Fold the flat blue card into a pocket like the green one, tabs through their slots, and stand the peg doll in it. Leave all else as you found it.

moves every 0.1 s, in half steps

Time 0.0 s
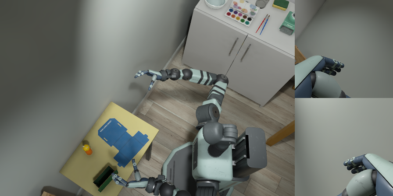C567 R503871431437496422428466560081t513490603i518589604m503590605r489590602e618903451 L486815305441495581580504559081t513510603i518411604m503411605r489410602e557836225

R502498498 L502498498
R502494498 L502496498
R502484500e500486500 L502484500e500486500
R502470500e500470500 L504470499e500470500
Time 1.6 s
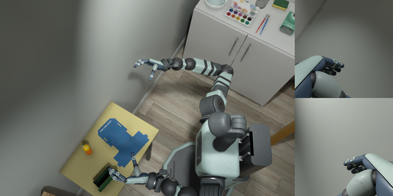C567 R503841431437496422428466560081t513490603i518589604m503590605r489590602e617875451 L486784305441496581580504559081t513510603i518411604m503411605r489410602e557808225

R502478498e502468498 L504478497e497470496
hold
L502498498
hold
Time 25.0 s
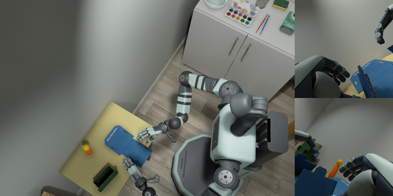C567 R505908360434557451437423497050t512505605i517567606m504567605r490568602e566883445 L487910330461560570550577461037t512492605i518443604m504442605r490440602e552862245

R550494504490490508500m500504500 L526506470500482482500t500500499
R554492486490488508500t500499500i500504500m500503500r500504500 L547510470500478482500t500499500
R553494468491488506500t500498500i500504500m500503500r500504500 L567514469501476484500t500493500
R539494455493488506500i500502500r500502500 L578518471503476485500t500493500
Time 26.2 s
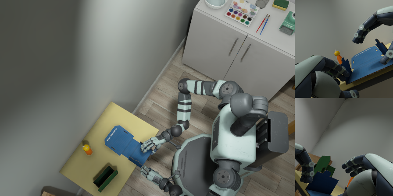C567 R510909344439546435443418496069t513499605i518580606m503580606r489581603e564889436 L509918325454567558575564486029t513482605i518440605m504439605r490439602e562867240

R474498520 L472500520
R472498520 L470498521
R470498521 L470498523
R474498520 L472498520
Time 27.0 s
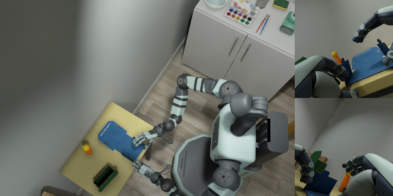C567 R501908351439546435443418496073t513497605i518582606m503582605r489583603e562883440 L500917332453566559576565489029t513482605i518440605m504439605r490439602e555869246

R531480528 L529486500520484498500
R530480547498502498500 L528484504526480498500
R513484563493508495500 L523486511528478498500e507552525
R491490572488514492500t500502500i500499500m500498500r500499500 L516488517530478496500e512558528
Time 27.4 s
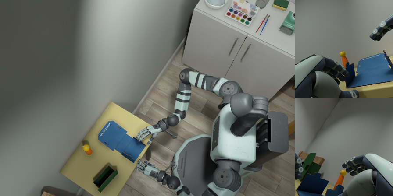C567 R505905360438545436441419499073t513497605i518582606m503582605r489583603e566880448 L505914333446556563577563510029t513482605i518440605m504439605r490439602e557877249

R466496571485520489500i500499500m500499500r500497500 L512488518530478496500e515560532
R449502566483524487500t500509501i500496501m500498500r500496500 L510488516530478498500e518562537
R442502564481528486500t500501500i500499500r500500499 L512488516530478498500e527564539
R444504561480528484500t500502500i500497500m500496500r500498500 L512488518530480498500e539566539
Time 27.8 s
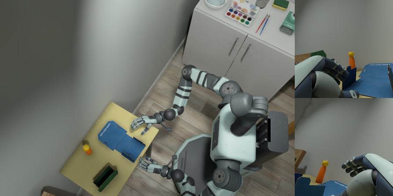C567 R495904375432544441436426520065t513502605i518580606m503580605r489580602e568879452 L506911336437543565575555536029t513482605i518440605m504439605r490439602e561890256

R445504557481528486500i500499499r500497500 L512488518528480498500e552568540
R446506553479528488500t500503500i500498500m500496500r500495500 L512490516526480497500e554562542
R449510548479528488500i500497500 L509492512520486498500e542546536
R452512543479528488500t500504500i500498500r500496500 L506494507514490499500e528528525
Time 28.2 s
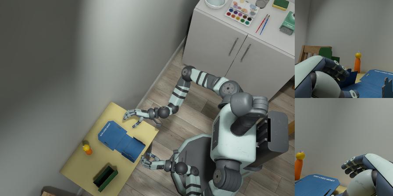C567 R483906387425542449435438544061t513503605i517577606m503576605r489576602e568880451 L508909339429533563570545556029t513482605i518440605m504439605r490439602e572902265

R453514539479526490500t500498500i500502500r500499500
R455512536479526490500t500501500i500499500m500497500r500497500
R460512533482524492500t500503500i500497500r500498500e493516479
R469508525484520493500t500502500i500497500m500497500
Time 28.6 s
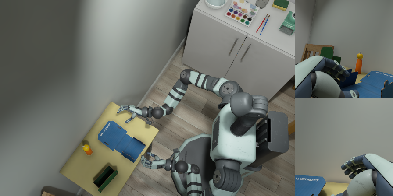C567 R473909395419541458441450564057t513505605i517575606m503573605r489573602e566883446 L508909339428531562569543558029t513482605i518440605m504439605r490439602e573904266

R483504516491512496500t500502500i500497500
R493500508496506499500t500503500i500499500
Rt501515499i500493500m500495499
Rt500499500i500500499m500500499
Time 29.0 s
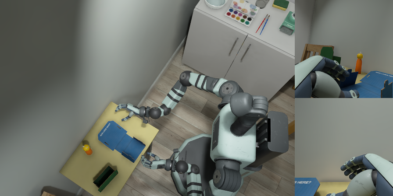C567 R470910398417540461445455570048t513511605i517572606m503570605r489572602e566884445 L508909339428531562569543558029t513482605i518440605m504439605r490439602e573904266

Rt500497500i500500499m500501500
hold
hold
R498500498 L490502508502498502500e504508511
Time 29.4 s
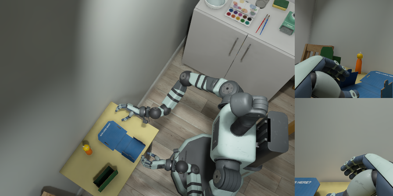C567 R470910398417540461445455570051t513508605i517572605m503571605r489572602e566884445 L508909339428531562569543558029t513482605i518440605m504439605r490439602e573904266

R495504497 L478504519503498503500e510516527
R491508496498502498500 L460510533505496505500e510526545
R487512495 L448514542506494507500e507530562
R482514494 L451520539505494505500e505526562
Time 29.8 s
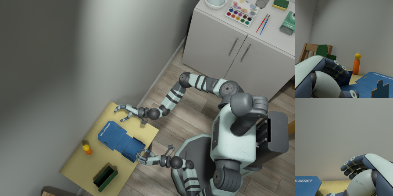C567 R468912397417541461445456571051t513508605i517572605m503571605r489572602e565885443 L500911346425526561566543562029t513482605i518440605m504439605r490439602e575909275

R480514494498502498500 L464524530505496503500e498514549
R479512488 L479524519e496508529
R478508482 L491522508e499504516
R476500472 L498518502
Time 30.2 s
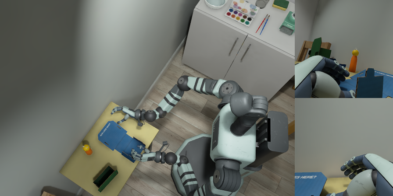C567 R463915395417541461445457572051t513508605i517572605m503571605r489572602e562886437 L494916350424524560564543564029t513482605i518440605m504439605r490439602e575911282

R475490469500498500500 L500512500
R484474471497490497500 L502508500t498501500
R497456476497484495500t500497499i500502500m500502500r500502500 Lt497502500
R510442479497478495500t500495499i500503500m500503500r500503500 Lt496503500
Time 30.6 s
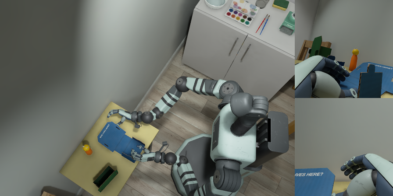C567 R459910389421542456440459569052t512508605i517572605m503572605r489573602e560883437 L494917350424524560564543564027t515480604i518440605m504439605r490438602e575911283

R518434478497474495500i500501500m500502500r500501500e509464553 Lt496504500
R525434472496474493500t501494500i500503500m500503500r500503500e513466550 L502506500t495504500r499502500
R530438469498476492500t502497500i500500501m500501500r500501500 Lt495505500
R536446466498478492500t502495500i500503500m500504500r500504500 Lr499503500
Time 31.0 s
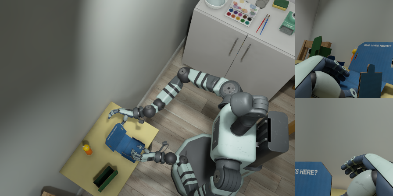C567 R465897383433545441426464557061t511502604i518575605m503575605r489576602e562875447 L494917350423524560563543564027t515480604i518440605m504439605r490438602e575911283

R541456463496482493500t502498500i500501500m500501500r500501500 Lt494506500
R547468459498486492500t502495500i500505500m500504500r500504500
R550474457498488492500t502495500m500504500r500504500 Lt493506500
R552484454498488490500t501495500e503498505 Lt493506500
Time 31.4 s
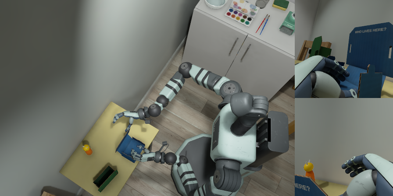C567 R474889374442547433418469549070t513497604i518580605m503579605r489580602e563871452 L494917350423523560563543564028t514480604i518440605m504439605r490438602e575911283

R551494452498490490500i500501500e502506498
R548506449500494492500 Lt493507500r499503500
R544514448500496492500 Lt492507500
R537526451498498490500t500501500
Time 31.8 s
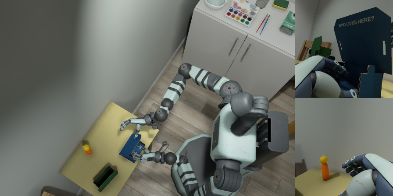C567 R485890363449550430414475544073t514495604i518580605m503580605r489581602e562872450 L494917350423523560563543564029t514481604i518440605m504439605r489439602e575911283

R528532457498498490500 Lt492507500
R519532465500498492500
R513530473501500494500t499500500
R508524480499500494500t499500500 Lt491507500
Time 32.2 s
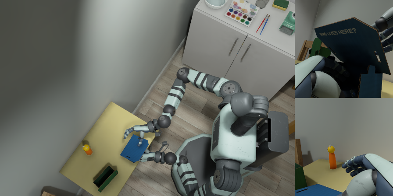C567 R489897356453553429412481544071t514497604i518580605m503580605r489581602e560876445 L493916350423523560563543564029t514481604i518440605m504439605r489439602e575911283

R504514489 Lt491508500r500502500
R501506496t499500500
R502502498502500500500t498500500
hold
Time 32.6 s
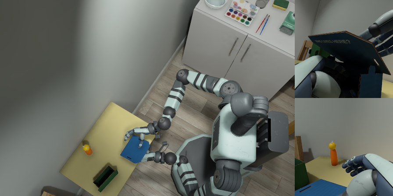C567 R490899354454553429412483544070t513498605i518580605m503580605r489581602e560877444 L493916350423523560563543565029t514481605i518440605m504439605r489439602e575911283

Lt490508499
Lr500502500
Rt499500500
R500500500
Lt489509499
R500500500
Lr501501500
R500500500
Lt489509500
Lr500501499
R502502500
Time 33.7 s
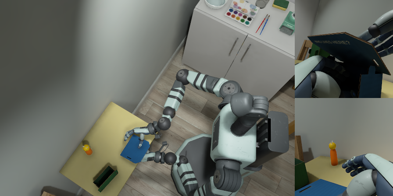C567 R490899354454554429412482544070t513498605i518580605m503580605r489581602e560877443 L493916350424523560564542565029t513481604i518440605m504439605r490440602e575911283

R502504500t499500499 L502506502500498498500r499500499
R502506500e503510497 L502500502501494496500t488510499r499500500
R502506500 L502494502505492495500
R502504500t499500500 L502490502511490494500r500499501e520512526
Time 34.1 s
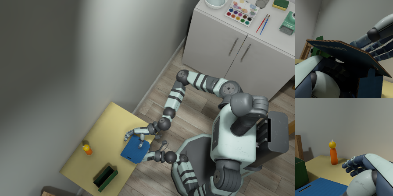C567 R490900354454554429412482544070t513498604i518580605m503580605r489581602e560878443 L493915350422523558562539568031t509483604i518440605m504439605r489440602e576912285

R502502500 L504490501518488490500t493508499e529514533
L508490500524488487500t497505500e529512533
L510490498528490486500t500502500e531512532
L509490494530488485500t506496501e531510530
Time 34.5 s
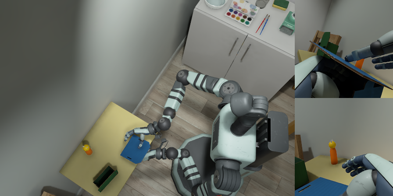C567 R490900354454553429412483544070t513498604i518580605m503580605r489581602e560878443 L494913350419521555559522578038t504490604i518440605m504439605r489439602e582915292

L509490494530488485500t508493501e523508530
L509492494532490485500t507493500
Rt498499500 L507498496530490485500
L505502497526492486500
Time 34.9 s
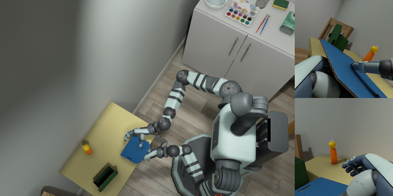C567 R490900354454553429412483544069t513499604i518580605m503580605r489581602e560878443 L495912349417518553554497584030t512483604i518440605m504439605r489439602e586916297

L504506499520494490500
L502508500513496493500
Rt497499500 L502510502t501504500i500496500m500496500r500496500
L505510503502500498500t500508500i500492500m500492500r499493500
